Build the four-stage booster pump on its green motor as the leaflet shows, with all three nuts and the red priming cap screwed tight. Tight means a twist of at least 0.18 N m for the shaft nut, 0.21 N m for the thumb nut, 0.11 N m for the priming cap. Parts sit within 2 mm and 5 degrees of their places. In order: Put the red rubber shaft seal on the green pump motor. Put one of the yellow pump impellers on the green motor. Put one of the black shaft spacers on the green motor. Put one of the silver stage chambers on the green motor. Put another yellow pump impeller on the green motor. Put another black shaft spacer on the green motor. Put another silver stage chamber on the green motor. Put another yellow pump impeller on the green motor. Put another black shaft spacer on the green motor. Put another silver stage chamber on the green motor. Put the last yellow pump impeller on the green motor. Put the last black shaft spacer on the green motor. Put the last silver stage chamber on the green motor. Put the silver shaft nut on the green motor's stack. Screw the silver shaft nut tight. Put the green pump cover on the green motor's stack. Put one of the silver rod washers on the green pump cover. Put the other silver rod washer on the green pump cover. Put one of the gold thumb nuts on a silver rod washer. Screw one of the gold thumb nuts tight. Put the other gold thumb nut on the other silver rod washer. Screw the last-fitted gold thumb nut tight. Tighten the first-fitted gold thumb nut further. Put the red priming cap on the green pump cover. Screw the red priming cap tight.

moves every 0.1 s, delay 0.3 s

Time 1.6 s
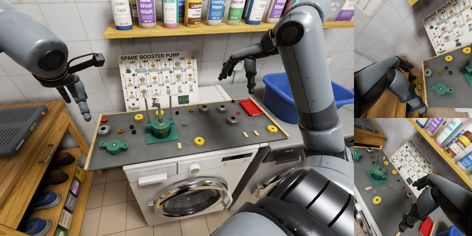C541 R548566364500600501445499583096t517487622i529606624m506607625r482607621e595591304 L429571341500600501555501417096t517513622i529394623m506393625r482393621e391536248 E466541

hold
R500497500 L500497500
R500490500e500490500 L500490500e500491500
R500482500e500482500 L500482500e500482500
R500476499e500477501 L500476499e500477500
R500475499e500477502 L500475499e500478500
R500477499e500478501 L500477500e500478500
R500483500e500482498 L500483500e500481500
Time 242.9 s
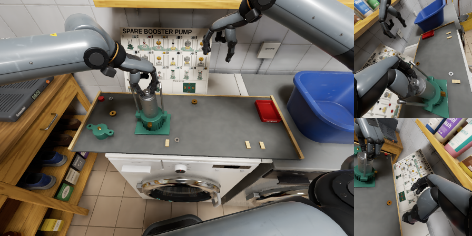C551 R534572374501600500427500568067t516505624i527588625m506589625r487541567e609551294 L473589347500600500415500447016t516471623i525437625m506439624r487460559e388536273 E488552

Lt502491498i500506499m500504499
Lt500499500i500501500m500501500r500500501
Lt500501500i500499500m500499500r500501501
Lt500501500i500499500m500499500
L500500499t500502500i500498500m500498500
Lt500502500i500497500m500498500
Lt501505500i501493499m500493499r500501503
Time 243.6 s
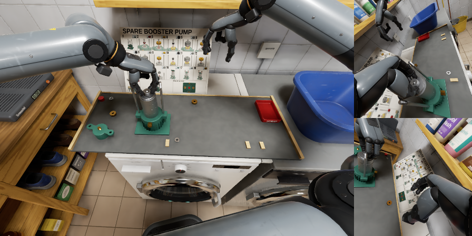C551 R534572374501600500427500568067t516505624i527588625m506589625r487541567e609551294 L473589347501600500413500451019t515473623i525436625m506438625r487458558e388536273 E488552

Lt501504500m500492499r500501506
Lt501502500i500497500m500494500
Li500499500m500498500r500500505
L500499499500493500500r500500503
L500499499500476500500m500501500r500500503
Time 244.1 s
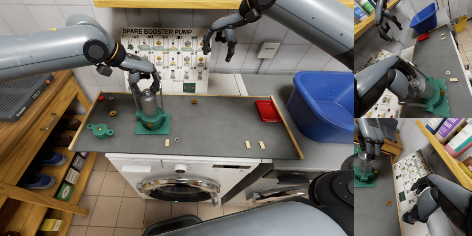C551 R534572374501600500427500568067t516505624i527588625m506589625r487541567e609551294 L473589347500600500413500451031t516478623i526429624m506430624r487460562e388536274 E488552

L500500500500462500500
L501500499500458500500
L500500500500457500500
L500499501501456501500
L501500501501455501500
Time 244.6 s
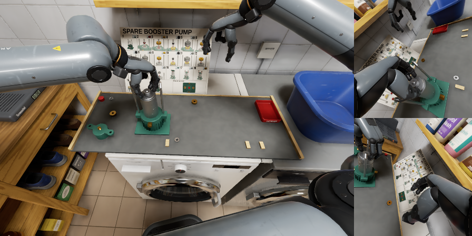C551 R534572374501600500427500568067t516505624i527588625m506589625r487541567e609551294 L473589347500600499439500421031t516477623i526429624m506430624r487460567e388533272 E488552

L501500501500455501500
L500499500500460501500e524494522
L500499500501477501500
hold
hold
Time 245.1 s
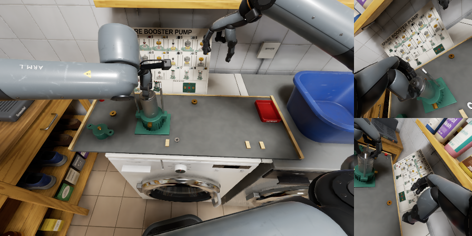C551 R534572374501600500427500568067t516505624i527588625m506589625r487541567e609551294 L474589347501600500516500401031t516477623i526429624m506430624r487460567e394532279 E488552

hold
hold
Lt500499500
Lt500495500i500504500m500504500
hold
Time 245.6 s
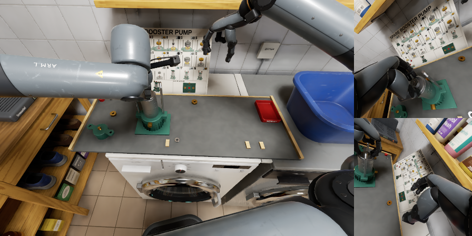C551 R534572374501600500427500568067t516505624i527588625m506589625r487541567e609551294 L474589347500600501529501404031t516477623i526429624m506430624r487460567e398531282 E488552

Lt500496500i500504500m500504500
Lt500496500i500504500m500504500
Li500504500m500504500
Lt500497500i500504500m500504500
Lt501499500i500501500m500500499
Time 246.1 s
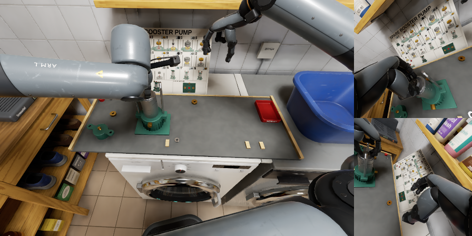C551 R534572374501600500427500568067t516505624i527588625m506589625r487541567e609551294 L474589347500600501529501404022t517472623i525433624m506434624r487460567e398531282 E488552

Lt501492498i500503499m500503499r500500498
Lt502485496i500506498m500506498r500500497
Lt502482494i499508497m500507497
L500500500500504500500t502482494i499509497m500508497r500500497
L500500500500512500500t502483495r500500497
L500500500499527499500
L500500500499543499500r500500497e476504477
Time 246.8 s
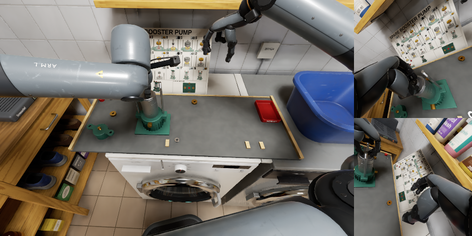C551 R534572374501600500427500568067t516505624i527588625m506589625r487541567e609551294 L474589347500600501528501404016t517469623i525436624m506437624r487460564e398531282 E488552

L500500499500550499500
L500500499501549499500
L500500500500547499500r500499498
L500500500500545500500
L500500500500541500500
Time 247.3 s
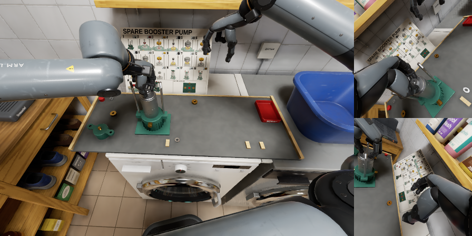C551 R534572374501600500427500568067t516505624i527588625m506589625r487541567e609551294 L474589347500600500462500407016t517469623i525436624m506437624r487460560e390533274 E488552

L500500500500527500500m500508497r500499498
L501500499500511500500
L501500499500502500500
hold
Lt501486496i499507499m500506498r500499500
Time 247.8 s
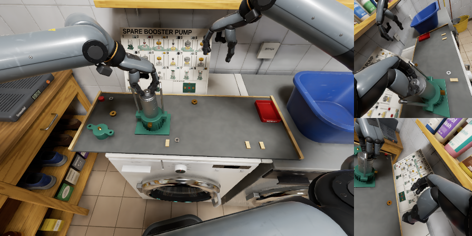C551 R534572374501600500427500568067t516505624i527588625m506589625r487541567e609551294 L473589347500600500413500451016t517469623i525436624m506437624r487458557e388536273 E488552

Lt500495498i500503499m500502499
Lt500501500i500499500m500499500r500501500
Lt500501500r500501500
Lt500501500i500498500m500498500
Lt500502500i500497500m500498500
Lt500505500i500495500m500495500r500500501
Lt501505500m500494500r500501505
Lm500496500r500502506
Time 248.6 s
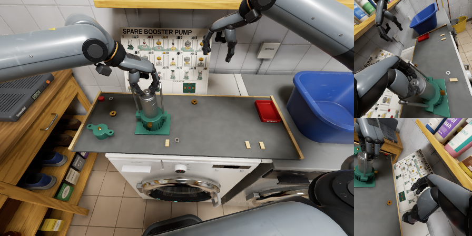C551 R534572374501600500427500568067t516505624i527588625m506589625r487541567e609551294 L473589347500600500413500451021t516472623i525434624m506435624r487458556e388537274 E488552

Lt500501500r500502506
L500500500500498500500i500499500r500500505
L500500500500484500500r500499504
L500500500500468500500
L500499499500459500500
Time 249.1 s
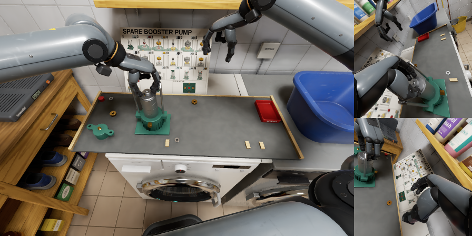C551 R534572374501600500427500568067t516505624i527588625m506589625r487541567e609551294 L473589347500600500413500451031t517477623i526430624m506429624r487461563e388537274 E488552

L501499499501457500500r500500501
L501500500501456501500
L501500501500456501500
L501500501500455501500
L501500501500456501500e526495524
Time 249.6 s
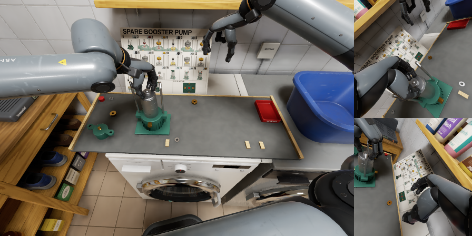C551 R534572374501600500427500568067t516505624i527588625m506589625r487541567e609551295 L473589347501600500460500408031t517477623i526429624m506429624r487459566e388533272 E488552

L500500501501469501500
L500500500501486501500
hold
hold
hold
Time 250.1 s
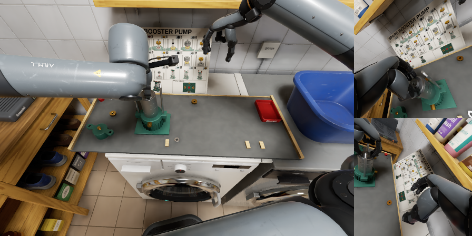C551 R534572374500600500427500568067t516505624i527588625m506589625r487541567e608551294 L473589347501600501528501404031t517477623i526429624m506429624r487459567e397531281 E488552

hold
Lt500496500i500503500m500503500
Lt500495500i500504500m500504500
Lm500504500
Lt500496500i500504500m500504500
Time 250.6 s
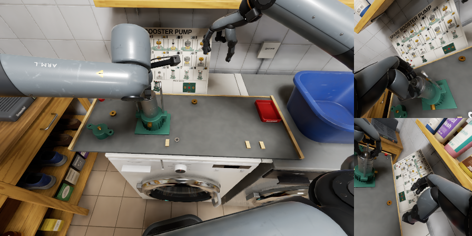C551 R534572374500600500427500568067t516505624i527588625m506589625r487541567e609551294 L474589347500600501529501404031t517477623i526429624m506429624r487459567e398531282 E488552

Lt500499500i500504500m500504500
Lt500501500i500504500m500504500
Li500504500m500502500
Lt500495499i500501500
Lt501487497i500504499m500504498r500500497
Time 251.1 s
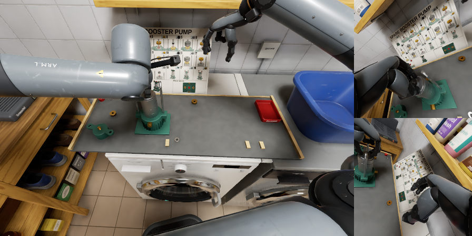C551 R534572374501600500427500568067t516505624i527588625m506589625r487541567e609551294 L474589347500600501529501404020t517472624i525435624m506435624r487459567e398531282 E488552

Lt502483495i500506498m500507497
L500500500500502500500t501488497i500505498m500505498r500500497
L500500500500508500500t501488497i500506498m500506498r500500497
L500499500499519500500r500500497
L500500500499536499500r500500497e478503480
L499500500500548499500r500500497
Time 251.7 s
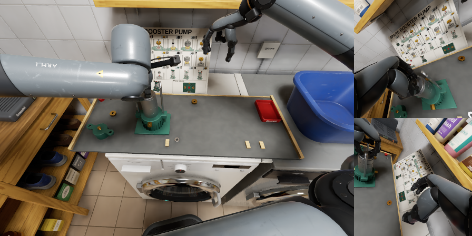C551 R534572374500600500427500568067t516505624i527588625m506589625r487541567e609551294 L474589347500600501528501404017t517470623i525437624m506436624r487459564e398532282 E488552

L499500499500550499500t501486496
L500500500500548499500t501484496i499507498m500508497r500499497
L500500500500546499500t501483495i499509498m500509497
L500500500500544499500
L500500501500535499500r500499499
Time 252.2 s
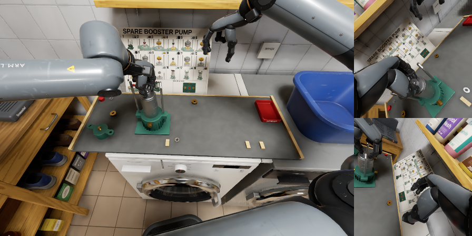C551 R534572374501600500427500568067t516505624i527588625m506589625r487541567e609551294 L474589347500600500462499407017t517470623i525437624m506436624r487459559e389534273 E488552

L500500501500518499500
hold
hold
Lt500486496i500506498m500506497
Lt500495499i500502499m500502499
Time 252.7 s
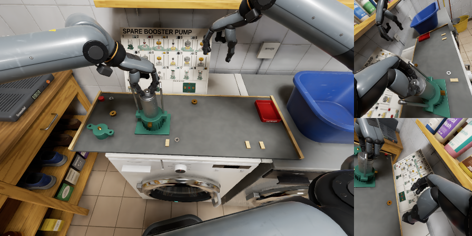C551 R534572374501600500427500568067t516505624i527588625m506589625r487541567e609551294 L473589347501600500413501451016t517470623i525438625m506437624r487458557e388537274 E488552

Lt500501500i500499500m500499500
Lt500501500i500499500m500499500
Lt500501500i500498500m500498500
Lt500502500i500498500m500498500
Lt500504500i501494500m500495500r500500501
Lt499505499m500495500r500501505
Lt499503500
Lr500501505
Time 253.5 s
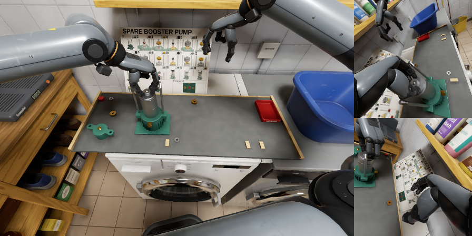C551 R534572374501600500427500568067t516505624i527588625m506589625r487541567e609551294 L473589347501600500413501451023t518474624i525435625m506434624r486458557e388537274 E488552

L500500499500499500500m500499500r500501505
L500500499500485500500t500499500
L500500500500468501500r500501503
L501499499500460500500
L501499499500458500500r500500501
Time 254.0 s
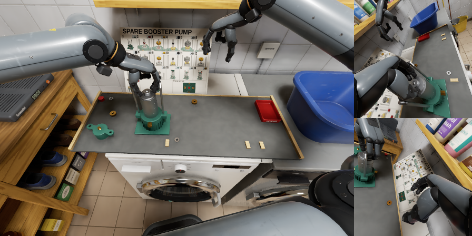C551 R534572374501600500427500568067t516505624i527588625m506589625r487541567e609551294 L473589347500600500415500448031t517478624i526430625m506430624r487459564e388537274 E488552

L501499500500458500500
L501500501501458500500
L501500501501458501500
L501499500500460501500e522494521
L500499500500474501500
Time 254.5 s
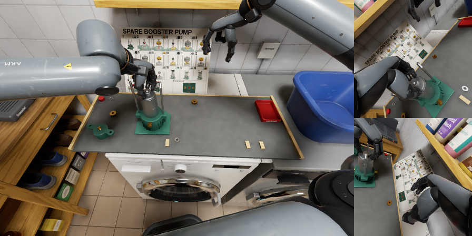C551 R534572374501600500427500568067t516505624i527588625m506589625r487541567e609551294 L474589347501600500473500404031t517477624i526430625m506429624r487460566e389533273 E488552

L500499500500490501500
hold
hold
Lt500497500i500502500m500502500
Lt500495500i500505500m500505500
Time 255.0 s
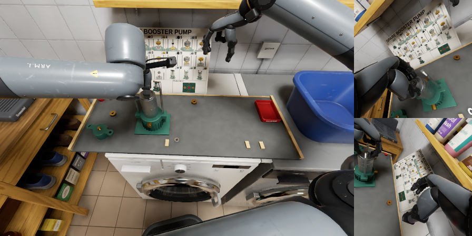C551 R534572374500600500427500568067t516505624i527588625m506589625r487541567e608551294 L474589347500600500520500402031t517477624i526430625m506429624r487460567e396532281 E488552

Lt500495500
Lt500495500i500505500m500505500
Lt500496500i500505500m500505500
Lt500501500i500505500m500505500
L500500500500501500500t500497499i500502499m500501499
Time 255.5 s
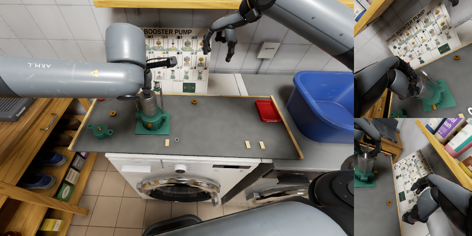C551 R534572374500600500427500568067t516505624i527588625m506589625r487541567e609551294 L474589347500600500520500402022t517473624i525434625m506434624r487460567e396532281 E488552

L500501499500506500500t501490497i500504498m500503498r500500499
L500501499500514500500t502482495i499507498m500505497r500500497
L500500499500528499500t502480494i499508498m500508497
L499500499500542499500t501482495i499508498r500500497e480503479
L499500499500547499500r500500497
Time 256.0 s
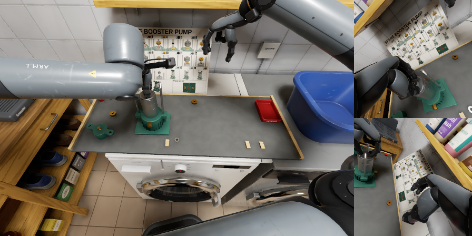C551 R534572374500600500427500568067t516505624i527588625m506589625r487541567e609551294 L474589347500600500513500401018t517471623i525436624m506436624r487460566e396532280 E488552

L499500499500546500500r500500497
L499500499500545500500i499509497r500500497
L499500499500544499500
L500500499500536499500t501484495r500499497
L500500499500519500500
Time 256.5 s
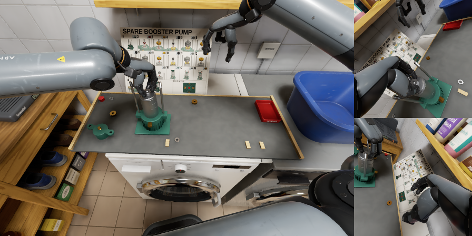C551 R534572374500600500427500568067t516505624i527588625m506589625r487541567e609551294 L473589347500600500440500420016t517469623i525437625m506436624r487460561e388534272 E488552

hold
L501500499r500499498
L501500499500500500500
Lt500491498i500505499m500505499r500499500
Lt500499500i500501500m500501500r500501501
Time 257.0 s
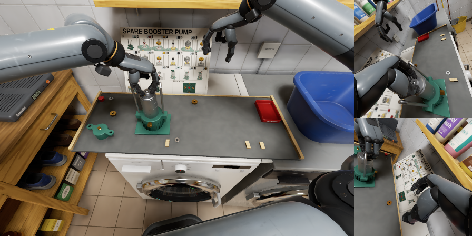C551 R534572374501600500427500568067t516505624i527588625m506589625r487541567e609551294 L473589347500600500413500451016t517469623i525437624m506436624r487459558e388537273 E488552

Lt500501500i500499500m500499500
Lt500501500i500498500m500498500
Lt500501500i500498500m500498500
Lt500502500i500497500m500498500
Lt500505500i500495500m500495500r500500503
Li500495500m500494500r500501506
Li501495500m500497500
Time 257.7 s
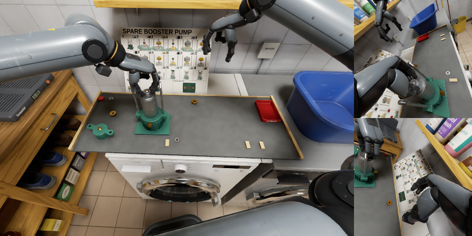C551 R534572374501600500427500568067t516505624i527588625m506589625r487541567e609551294 L473589347501600500413500451021t517472624i525435625m506433625r487459558e388537273 E488552

Li500495500r500500505
Lr500500504
Lm500501500
L501499499500492501500
L500500500500475501500
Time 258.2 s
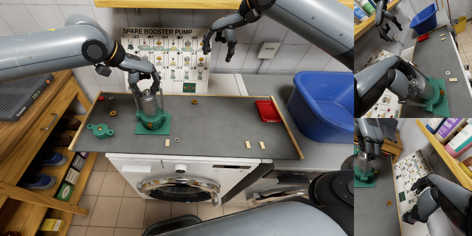C551 R534572374501600500427500568067t516505624i527588625m506589625r487541567e609551294 L473589347501600500413501451031t517477624i526430625m506429625r487460564e388537273 E488552

L500499500500461500500
L500499500500456500500i500502500
L500500501501455500500
L501501501501455501500
L501500502501460501500
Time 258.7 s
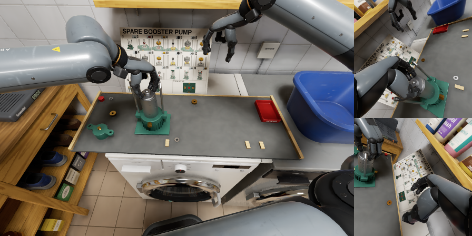C551 R534572374501600500427500568067t516505624i527588625m506589625r487541567e609551294 L473589347500600499440499420032t517477624i526427625m506429625r487460567e387534272 E488552

L500499501501477500500
L500499500500492500500
hold
hold
hold
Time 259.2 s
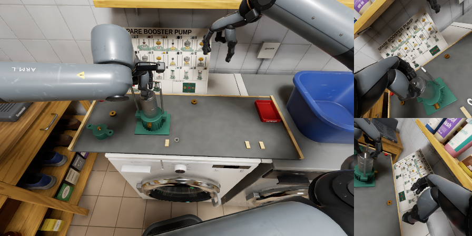C551 R534572374500600500427500568067t516505624i527588625m506589625r487541567e608551294 L473589347501600501499501400031t517477624i526429625m506429625r487460567e392533277 E488552

L501501501t500498500i500501500m500502500
Lt500494500i500505500m500506500
hold
Lt500495500i500505500m500506500
Lt500501500i500505500m500506500
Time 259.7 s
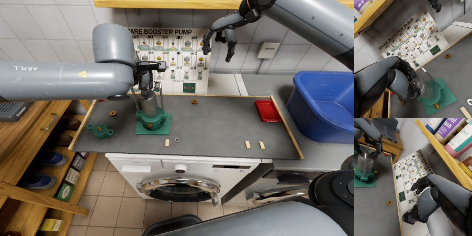C551 R534572374500600500427500568067t516505624i527588625m506589625r487541567e609551294 L473589347501600500499500400029t517476624i526430625m506430625r487460567e392533277 E488552

Li500505500m500506500
L500500500500501500500t500498499i500501500m500501499
L500500499500504500500t501481495i500506498m500507497r500500499
L500500499500516500500t503466487i499513495m500513493r500500497
L500500499500528500500t505458480i498519492m500519490
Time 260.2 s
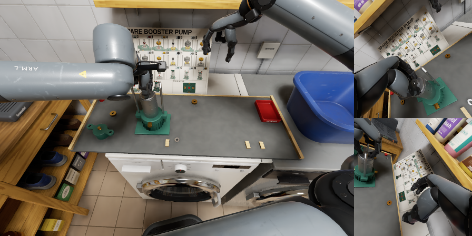C551 R534572374501600500427500568067t516505624i527588625m506589625r487541567e609551294 L473589348501600500499500400020t517474624i525437625m506438626r487460567e393533277 E488552

L500500500500533500500i498520492r500500497
L500500500500534499500i498521491m500519490r500500497e492498489
L500500500500534499500t505462481r500500497
L501500500500534500500i498522491r500500497
L501499499500534500500
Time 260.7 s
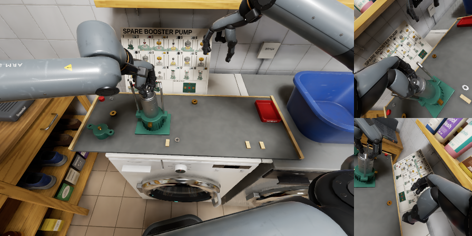C551 R534572374501600500427500568067t516505624i527588625m506589625r487541567e609551294 L473589347500600500458500409015t517469623i525436625m506439624r487460563e389535274 E488552

L501499499500532500500r500499497
L501499499500521500500t504465483i498520492m500517491
Lt502471488i499517494m500513494r500499498
Lt502467486i498519493m500515493r500499498
Lt503464483i498521492m500517492
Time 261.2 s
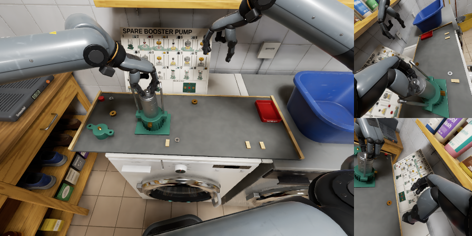C551 R534572374501600500427500568067t516505624i527588625m506589625r487541567e609551294 L473589347500600499414500448014t518469623i525436624m506440624r487459559e388536273 E488552

Lt502470487i499517494m500514493
Lt500489497i500506498m500505498r500500501
Lt500501500i500499500m500499500
Lt500501500i500499500m500498500
Lt500501500i500498500m500498500
Lt500501500i500498500m500498500
Lt500505499i501495500m500494499r500501501
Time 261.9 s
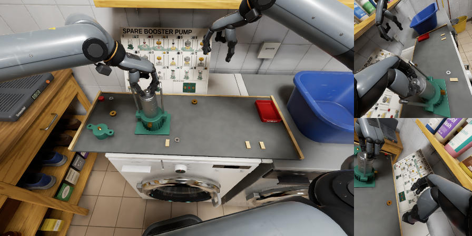C551 R534572374501600500427500568067t516505624i527588625m506589625r487541567e609551294 L473589347501600499413500451018t519471623i525435625m506438625r487458557e388537274 E488552

Lt499506499i500495500m500492499r500501505
Lt499505500i500497500m500492500r500501505
L500500500t499502501m500497501r500501506
L500500500500497500500t499500501r500500505
L500500500500483500500
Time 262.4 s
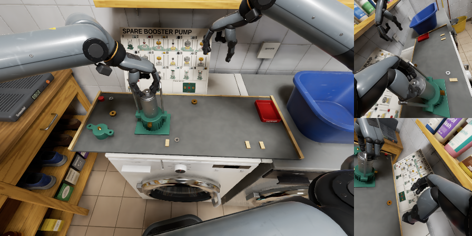C551 R534572374501600500427500568067t516505624i527588625m506589625r487541567e609551294 L473589347500600499413500451030t518477623i526430625m506431624r487459560e388537274 E488552

L500500500500467500500m500501500r500500502
L500500499501459500500
L501499499501456500500
L500500500500455501500e510494510
L500500502500455501500
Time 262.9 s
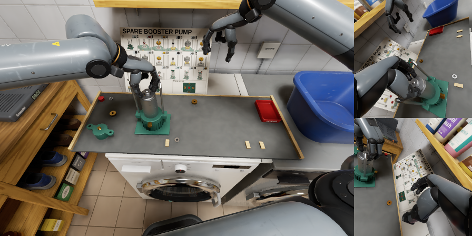C551 R534572374501600500427500568067t516505624i527588625m506589625r487541567e609551294 L473589347500600499434500425032t517478624i526429625m506429625r487460566e388534272 E488552

L501500501501467501500
hold
L499500500500497500500
hold
hold
